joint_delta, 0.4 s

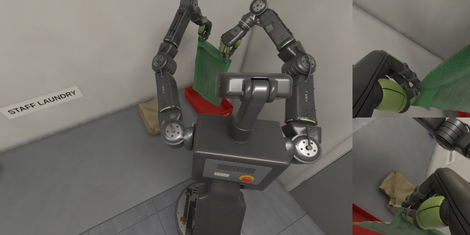R joints 115 5 -76 44 134 -101 -74, 481 34 501, 12 10 -99, -61 79 1, 0, tips 16 38 125, 22 51 126, 4 51 126, -13 47 122, -27 48 109. L joints 110 20 -64 43 86 -87 -26, 642 167 505, 14 10 -99, -66 75 -2, 0, tips 19 -44 122, 24 -59 126, 4 -53 124, -13 -49 122, -28 -51 109. Torso joints 464. Base. Camera -320 128 973, 62 14 -77, 17 -98 -4

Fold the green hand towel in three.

R501503501508501503505500t504535482i497479490m501490495r500500500 L500504501509500499505500t499477488i495519491m500507496r500500500l500500500 B561484463
